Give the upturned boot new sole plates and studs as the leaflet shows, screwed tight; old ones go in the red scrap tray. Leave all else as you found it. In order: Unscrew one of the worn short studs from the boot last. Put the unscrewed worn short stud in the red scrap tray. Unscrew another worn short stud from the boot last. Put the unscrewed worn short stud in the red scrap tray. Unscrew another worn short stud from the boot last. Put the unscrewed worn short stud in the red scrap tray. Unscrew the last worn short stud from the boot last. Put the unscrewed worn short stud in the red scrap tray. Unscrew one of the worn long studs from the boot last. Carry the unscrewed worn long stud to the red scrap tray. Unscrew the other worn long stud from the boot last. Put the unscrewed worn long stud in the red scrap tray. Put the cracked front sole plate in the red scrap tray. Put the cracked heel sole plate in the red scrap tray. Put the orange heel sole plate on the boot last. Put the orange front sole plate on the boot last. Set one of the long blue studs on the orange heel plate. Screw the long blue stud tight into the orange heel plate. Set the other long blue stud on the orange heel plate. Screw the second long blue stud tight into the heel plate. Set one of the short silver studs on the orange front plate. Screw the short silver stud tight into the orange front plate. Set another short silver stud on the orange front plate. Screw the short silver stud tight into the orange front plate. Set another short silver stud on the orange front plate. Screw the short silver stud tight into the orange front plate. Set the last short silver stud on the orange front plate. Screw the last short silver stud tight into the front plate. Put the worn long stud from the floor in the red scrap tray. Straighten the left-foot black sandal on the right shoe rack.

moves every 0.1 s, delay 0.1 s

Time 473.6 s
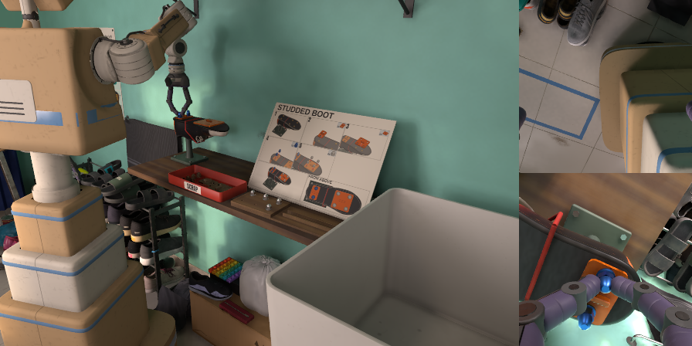C520 R427581634500600500408500539006t500488646i500511646e440499581 L318636607500600500596500473126t500575646i500426647e272595563

R500499498
R500498498500502500500
hold
Rt500513495i500482492
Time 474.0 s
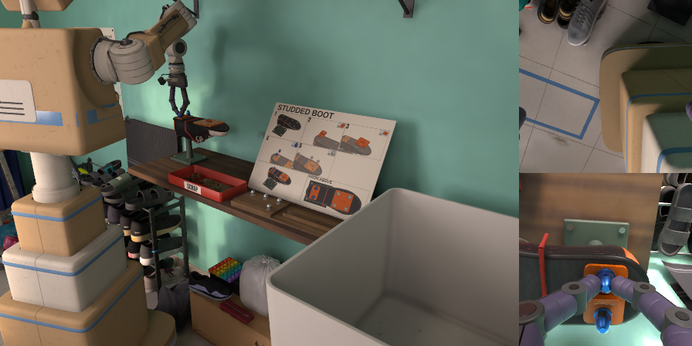C520 R427581634500600500423500564006t500489646i500511646e440499581 L318636607500600500596500473126t500575646i500426647e272595563

Rt500504499i500494498
R500499498500499500500t500499500i500501500
R500499498500498500500t500497500i500503500
R500499498500498500500t500495499i500504499
R500501498
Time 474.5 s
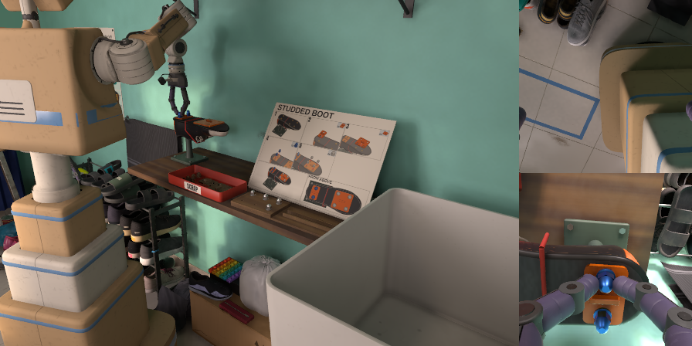C520 R427581634500600500422500563010t500487647i500513647e440499581 L318636607500600500596500473126t500575646i500426647e272595563

R500503498500499500500
R500503498t500499500i500502500
hold
R500500499
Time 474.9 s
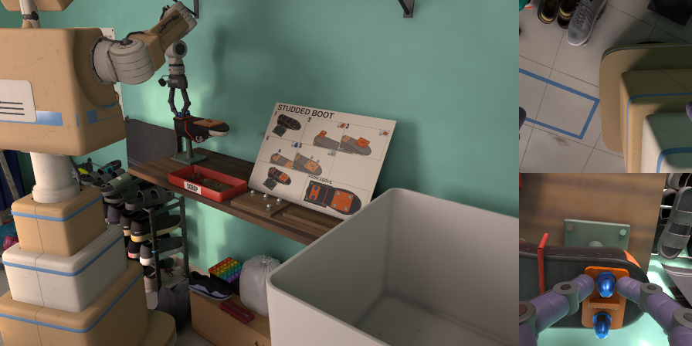C520 R427583634500600500421500562017t500483646i500517646e440500581 L318636607500600500596500473126t500575646i500426647e272595563

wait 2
R500499498
Rt500504500i500496500
hold
Rt500505500i500496500
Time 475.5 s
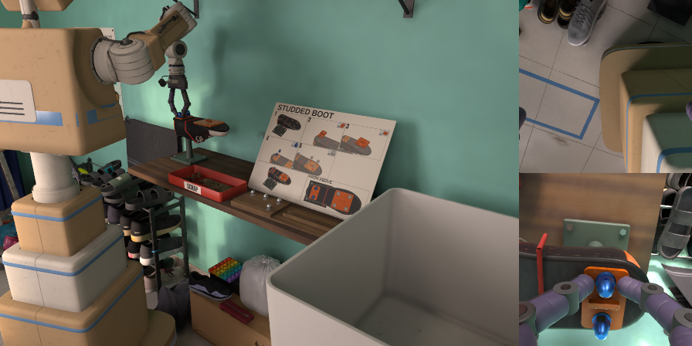C520 R427583634500600500421500562017t500483646i500517646e440500581 L318636607500600500596500473126t500575646i500426647e272595563

Rt500505500i500496500
Rt500504499i500494498
Rt500512494i500482491
Rt500519490i500471484
Rt500521488i500469482
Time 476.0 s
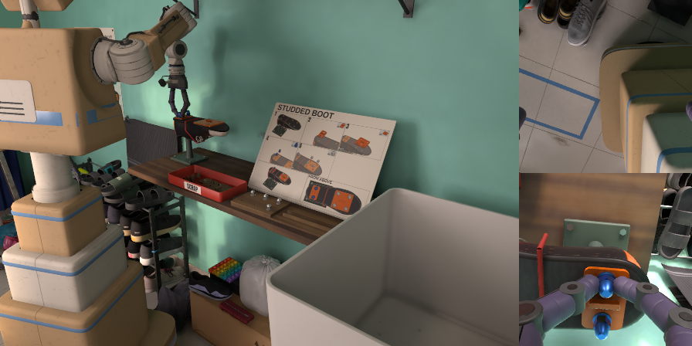C520 R427583634500600500421500562009t500488646i500513646e440500581 L318636607500600500596500473126t500575646i500426647e272595563

R500498498500502500500t500521489
R500498498500513500500i500470483
R500498498501524500500e499500501
R500498498501529500500
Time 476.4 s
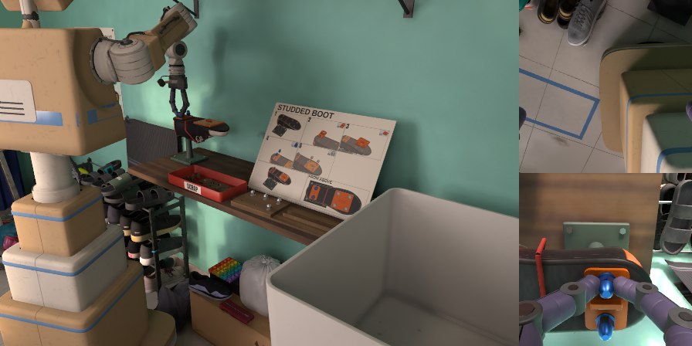C520 R427583634500600500430500571008t500488645i500512646e440501582 L318636607500600500596500473126t500575646i500426647e272595563

R500498498500530500500
R500499499500531500500e496502502
R500498499500528500500
R500498498500517500500
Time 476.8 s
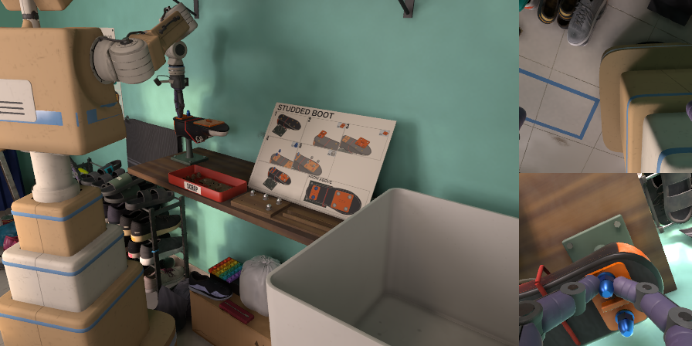C520 R427583634500600500462500593008t500488645i500512646e440501582 L318636607500600500596500473126t500575646i500426647e272595563

hold
R500498498500502500500
hold
hold
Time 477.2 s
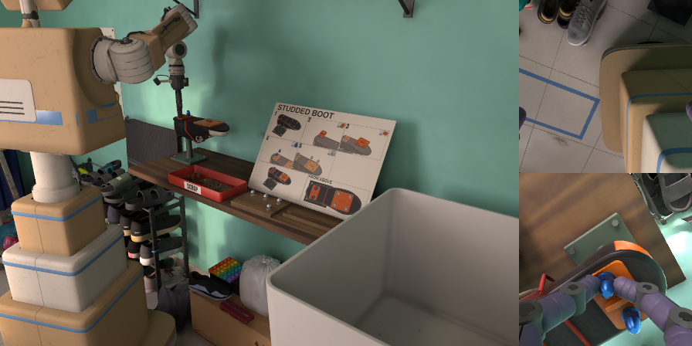C520 R427583634500600500477500597008t500488645i500513646e440501582 L318636607500600500596500473126t500575646i500426647e272595563

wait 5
Rt500511495i500484493
Rt500499500i500499500
Rt500498500i500502500
R500498498t500497500i500503500
hold
hold
Rt500499500
hold
Rt500498500
R500498499i500501500
R500492498500499500500t500498500
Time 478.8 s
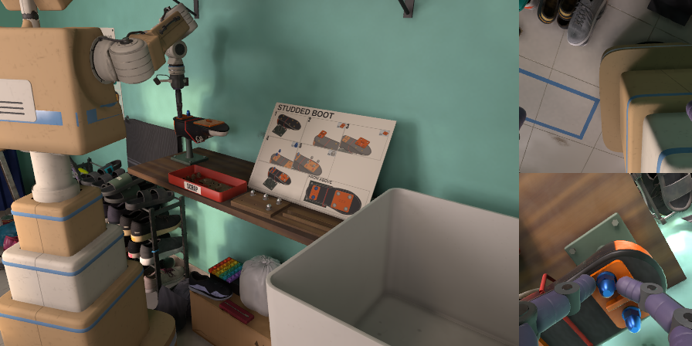C520 R427583633500600500478500597016t500484646i500516646e440501582 L318636607500600500596500473126t500575646i500426647e272595563

R500482498500498500500e495488496
R497478488501493500500e503477490
R491480471500487500500e517474483
R487487455500483500500i500501500e528479480
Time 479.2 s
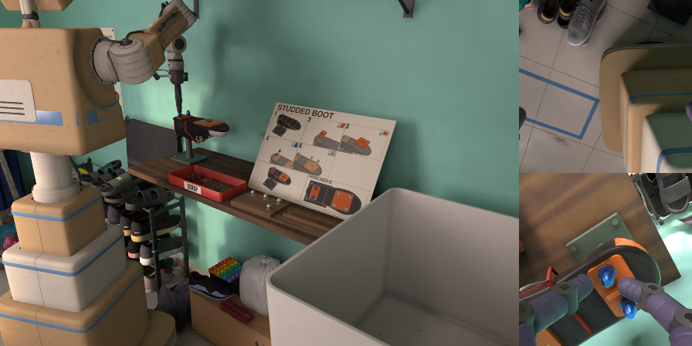C520 R427578633500600500475500597019t500482646i500517646e440496579 L318636607500600500596500473126t500575646i500426647e272595563

R486496445500480500500e532488480
R494506442499479501500e534495480
R508515444499479501500
R523522450499479500500
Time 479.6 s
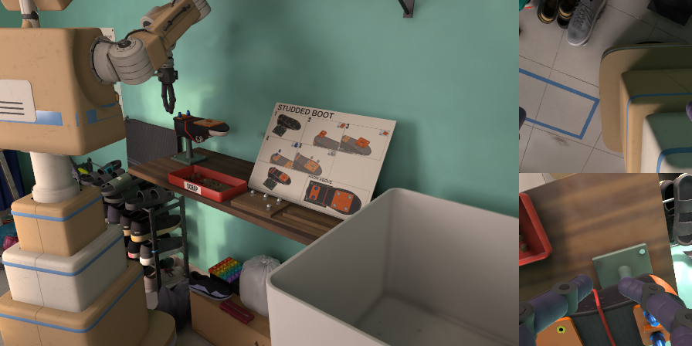C520 R422575611501600501447499585020t500482646i500518646e454489570 L318636607500600500596500473126t500575646i500426647e272595563

R534528456499478500500
R538530461498479500500
R539531463499479500500
R539530464501479501500
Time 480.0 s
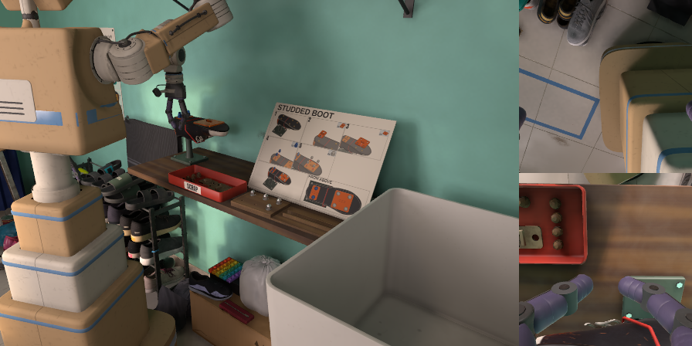C520 R432585594500600501426499568020t500482646i500518646e471495560 L318636607500600500596500473126t500575646i500426647e272595563

R540529463504479504500
R541529462507478506500
R541529462511478507500e538550413
R542526461511479504500e523550410
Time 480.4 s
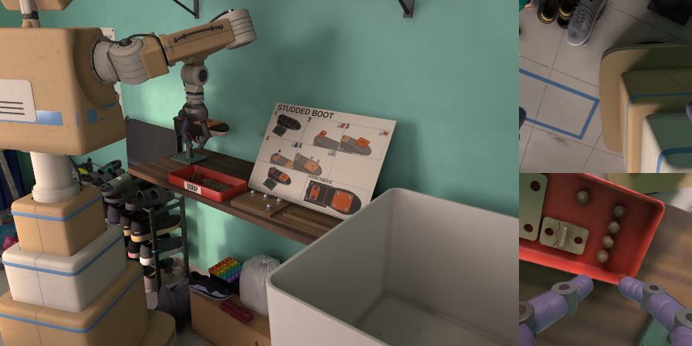C520 R451600577494600506408492538020t500482646i500518646e489508538 L318636607500600500596500473126t500575646i500426647e272595563

R544522460508479498500e508539422
R544515461505479493500
R544509462502480490500
R546504461501480490500e488514451
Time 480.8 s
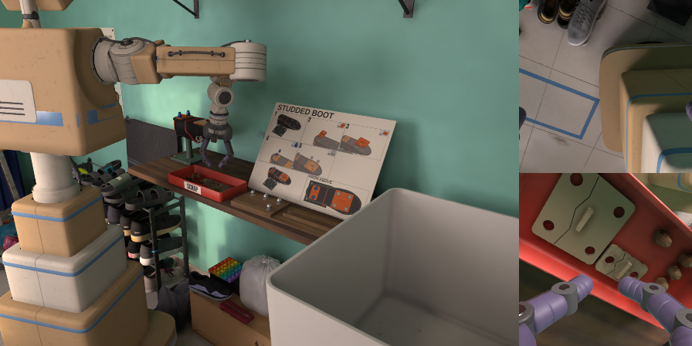C520 R469610561490598515401488507020t500482646i500518646e494525503 L318636607500600500596500473126t500575646i500426647e272595563

R546501461501479490500e486504455
R543500464501481491500e487494464
R538500469499484492500e491491477
R529502477497488494500
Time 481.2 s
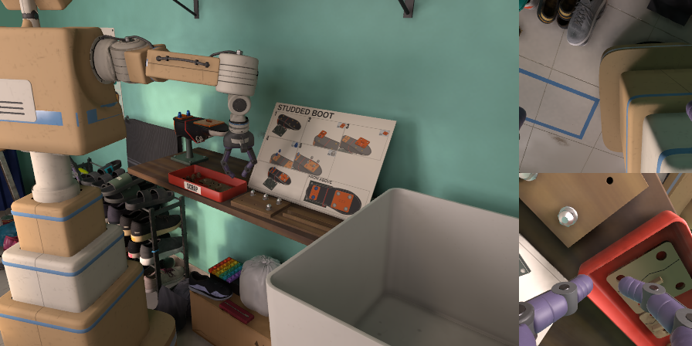C520 R488612545498599515402501478020t500482646i500518646e487528484 L318636607500600500596500473126t500575646i500426647e272595563

R518507487495495497500
R509508494495499498500
R502504498497500499500
hold
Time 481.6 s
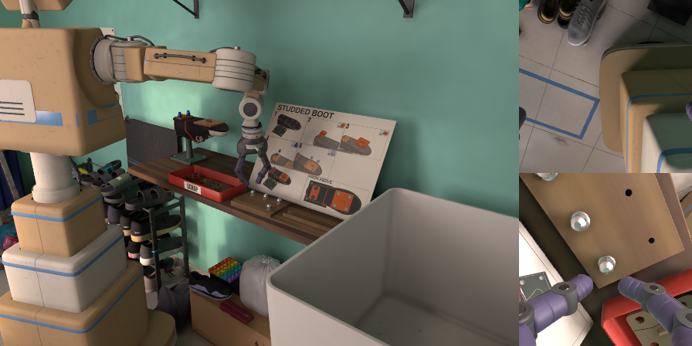C520 R498615538501600510405504468020t500482646i500518646e487526483 L318636607500600500596500473126t500575646i500426647e273595563

R499498499
hold
R499503500498499500500
R498510501494497501500
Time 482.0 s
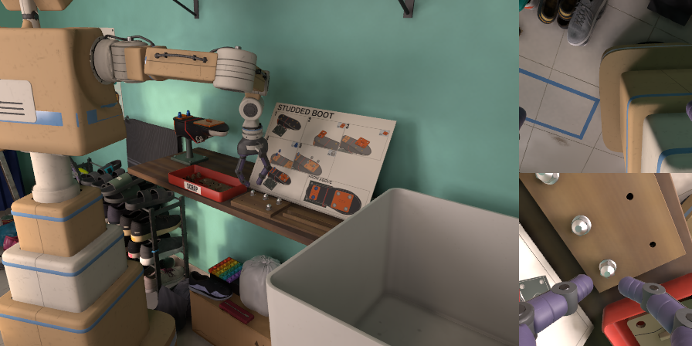C520 R498615537501600508406504467020t500482646i500518646e487526483 L318636607500600500596500473126t500575646i500426647e272595563

R498515501493497501500
R499515501495498500500
R499510500
R499503499
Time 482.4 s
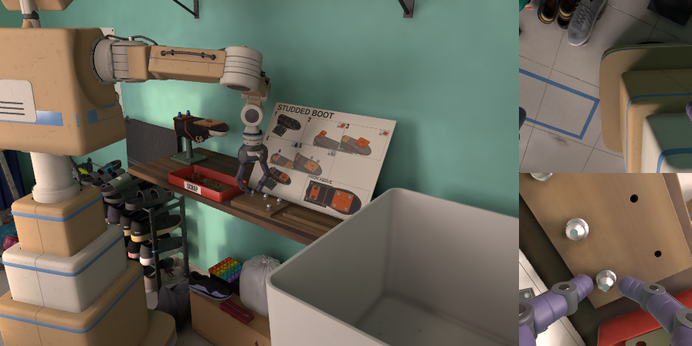C520 R498622538500600500407500464020t500482646i500518646e491526491 L318636607500600500596500473126t500575646i500426647e272595563

R498500499500500500500
hold
hold
hold
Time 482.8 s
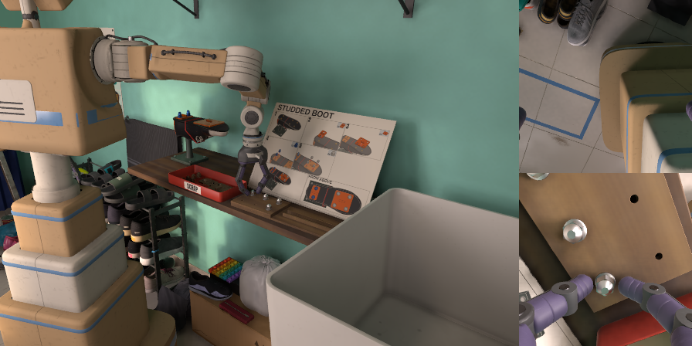C520 R497623538500600500407500464020t500482646i500518646e491526492 L318636607500600500596500473126t500575646i500426647e272595563

hold
R498498501
hold
hold
hold
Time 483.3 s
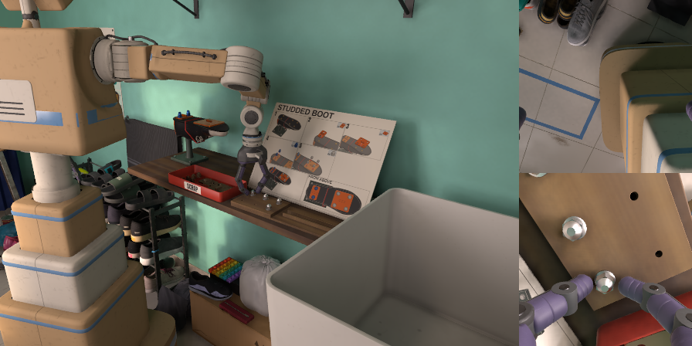C520 R497622538500600500407500464020t500482646i500518646e491526492 L318636607500600500596500473126t500575646i500426647e272595563

Rt500504500i500496500
hold
Rt500504500i500496500
Rt500504500i500496500
Rt500504500i500496500
Rt500502499i500496498
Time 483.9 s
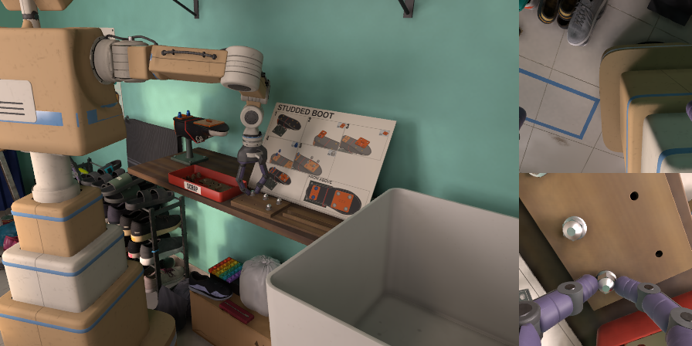C520 R497622538500600500407500464012t500486646i500514647e491526492 L318636607500600500596500473126t500575646i500426647e272595563

Rt500510495i500484493
Rt500517491i500474486
R499496499t500520490i500471484
R499490499
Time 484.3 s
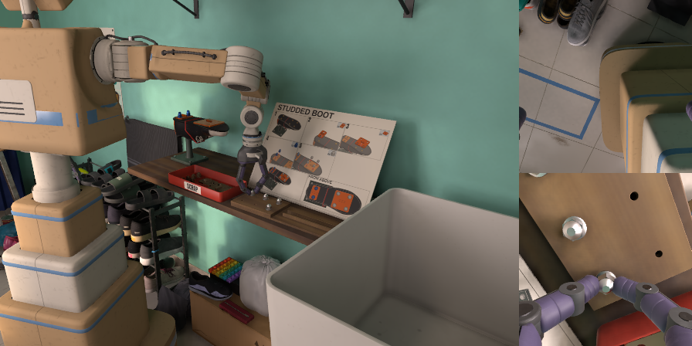C520 R497622538500600500407500464008t500488645i500512646e491526492 L318636607500600500596500473126t500575646i500426647e272595563

R499484499503500499500
R499479499507500498500
R499482499508500499500
R499491498
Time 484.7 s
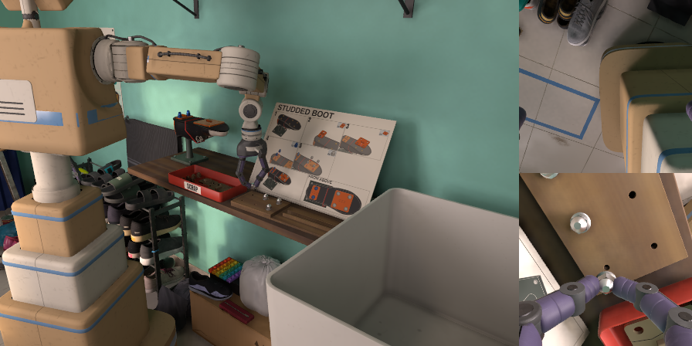C520 R497616538502600506407504464008t500488645i500512645e489526487 L318636607500600500596500473126t500575646i500426647e272595563

hold
R499498500
R499498500
R496495502502500500500
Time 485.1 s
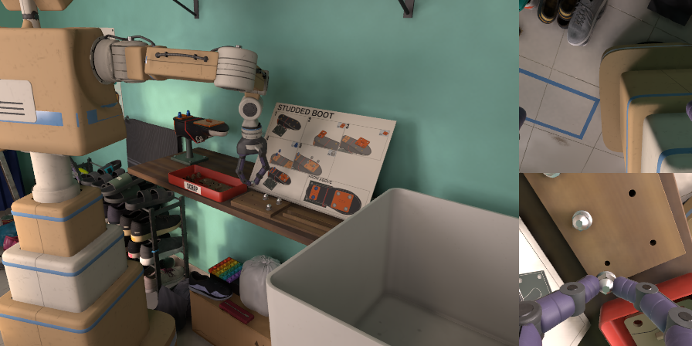C520 R497615538501600509407504464008t500488645i500512645e488526484 L318636607500600500596500473126t500575646i500426647e272595563

R491489505505500500500
R481487513506500500500
R470491523504500502500
R461496531501500504500
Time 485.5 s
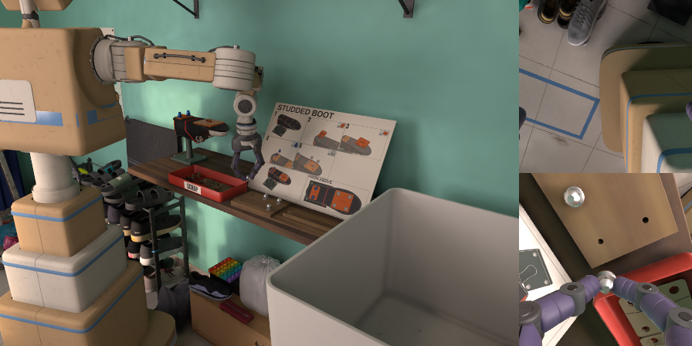C520 R493612541501599514407506464008t500488645i500512645e487526482 L318636607500600500596500473126t500575646i500426647e272595563

R456498535500500506500
R455495536500499507500
R455491535501499507500
R456484535502488505500
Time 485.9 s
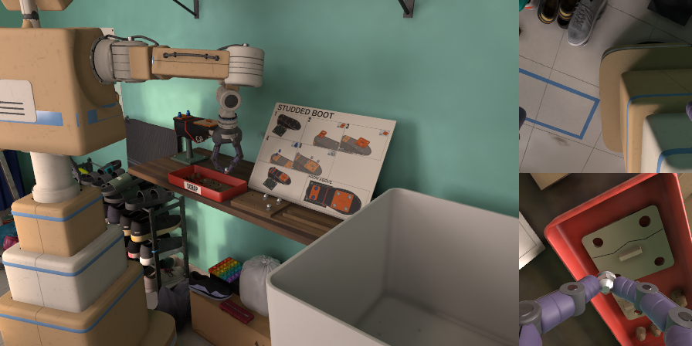C520 R476611556494599515407500464008t500488645i500512645e492526497 L318636607500600500596500473126t500575646i500426647e273595563

R457476535502469500500
R460468533501455495500e500484563 Le501500501
R463463532498449491500e491469574
R465459531496447489500e478448577
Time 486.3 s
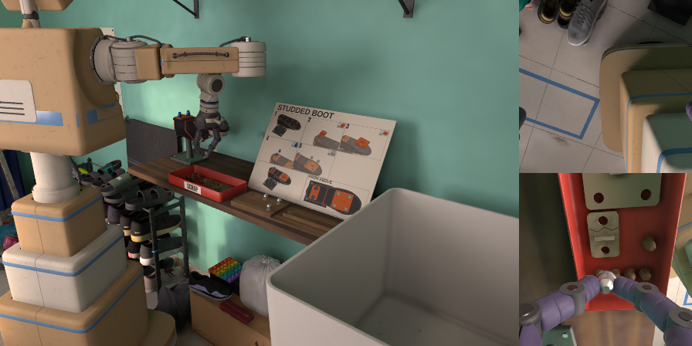C520 R459602571488598513427500432008t500488645i500512645e494523519 L318636607500600500596500473126t500575646i500426647e272595563

R466459529494448489500e465437569
R472459531496449491500e456434552
R478462537498448495500e458449536
R491471544500449499500e468472526
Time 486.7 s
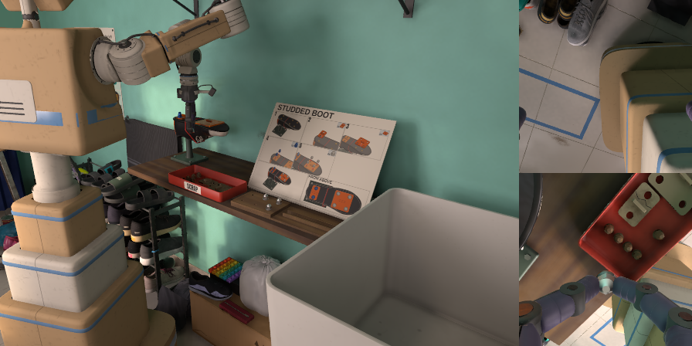C520 R444583586500600500505500400008t500488645i500512645e481498548 L318636607500600500596500473126t500575646i500426647e272595563

R505483550500448501500e474488525
R516492552500448501500
R522497552501448500500
R522499546502455500500
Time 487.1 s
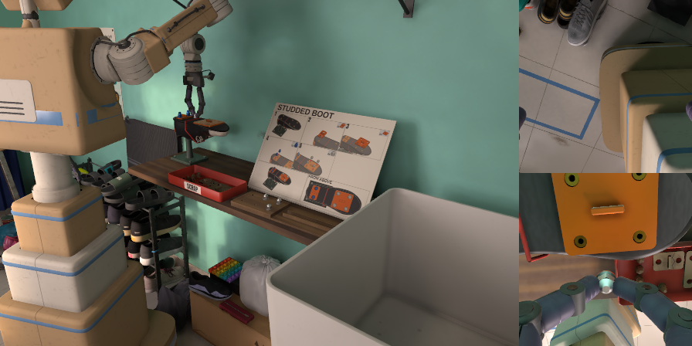C520 R448577608499600499573500432008t500488645i500512645e469490559 L318636607500600500596500473126t500575646i500426647e272595563

R520500540502461500500
R515504529502474499500e482512521
R510509517501488499500e491517516
R505509507
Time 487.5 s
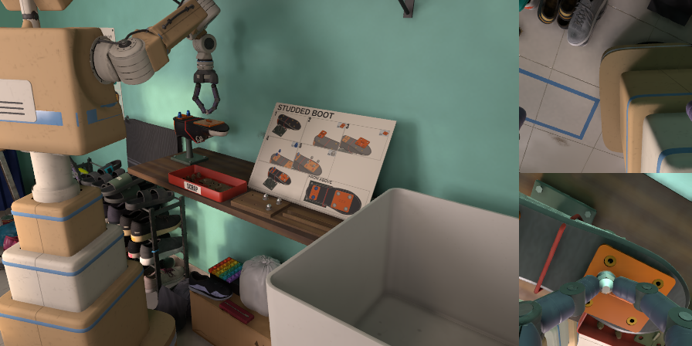C520 R455578623500600499596500473008t500488645i500512645e459492569 L318636607500600500596500473126t500575646i500426647e272595563

R502504502
hold
hold
hold
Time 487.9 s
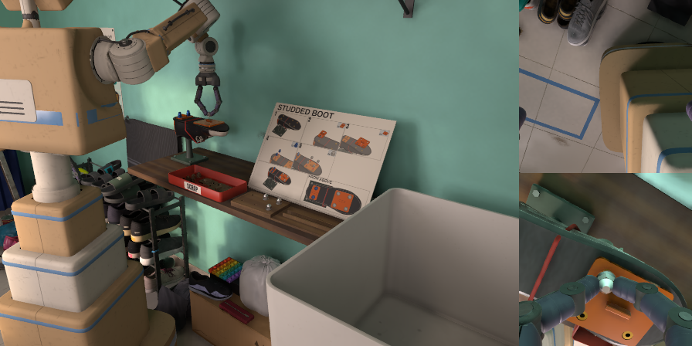C520 R456580625500600500597500474008t500488645i500512645e458495571 L318636607500600500596500473126t500575646i500426647e272595563

hold
hold
R500500498
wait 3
R499501498
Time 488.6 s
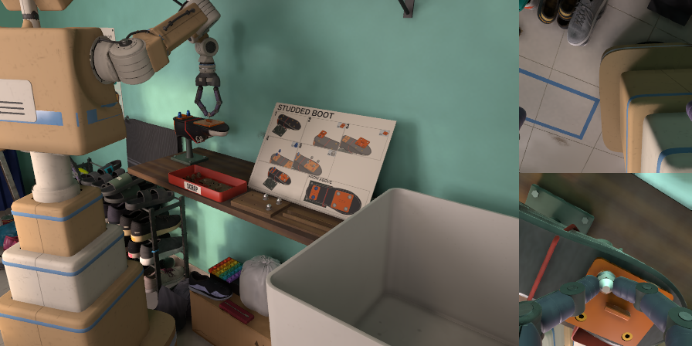C520 R456580624500600500597500474008t500488645i500512645e459495571 L318636607500600500596500473126t500575646i500426647e272595563

R499504498
R499505498
R499504498
R499502498500504500500
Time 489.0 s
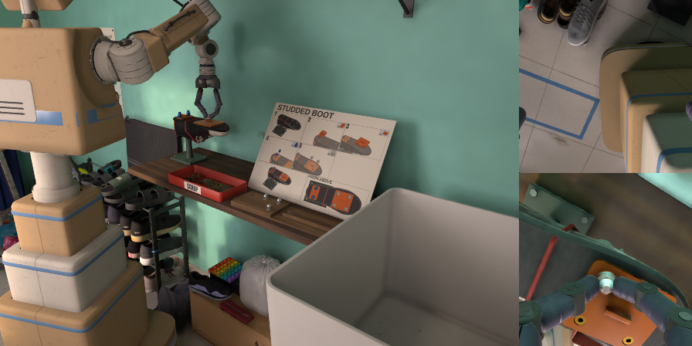C520 R456582624500600500597500474008t500488645i500512645e459496571 L318636607500600500596500473126t500575646i500426647e272595563

R499500499500511500500
R499500499500529500500
R499500499500548500500
R499500499500557500500
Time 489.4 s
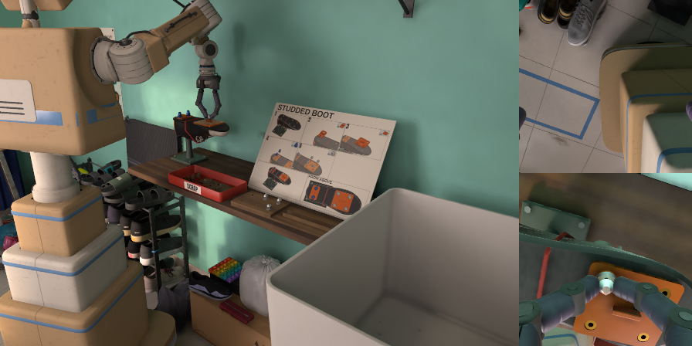C520 R456582624500600500589500455008t500488645i500512645e460497571 L318636607500600500596500473126t500575646i500426647e272595563

R499500499500559500500e500507503
R499500499500559500500e497500502
R499500499500560500500
R500499499500561500500e498503503
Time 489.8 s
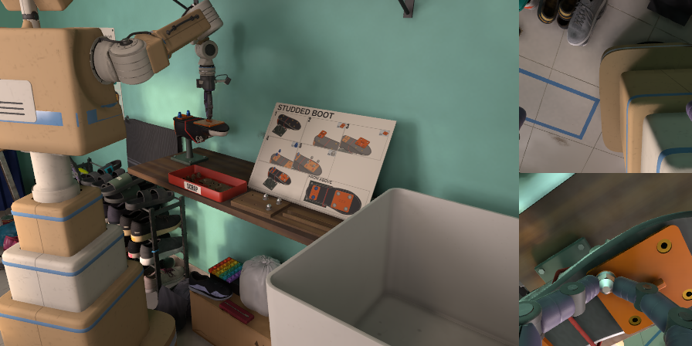C520 R456582624500600500514500401008t500488645i500512645e461499571 L318636607500600500596500473126t500575646i500426647e272595563

R500500499500560500500e497501503
R499500499500559500500e496500503
R499499499500559500500
R500499499500559500500e497501503
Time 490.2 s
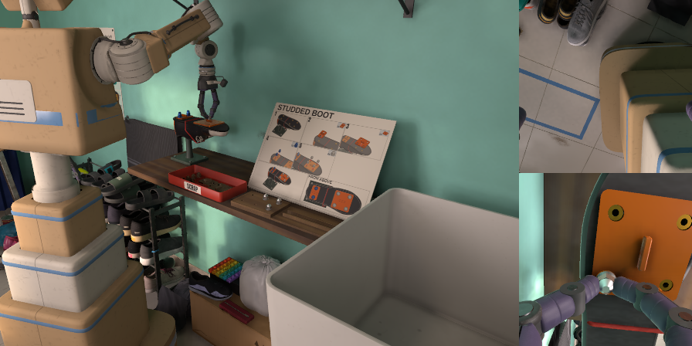C520 R456582624500600500433500426008t500488645i500512645e461499571 L318636607500600500596500473126t500575646i500426647e272595563

R500500499500559500500e496499503
R499499499500560500500e497500502
R500499499500561500500e498502502
R500499499500559500500e498502502
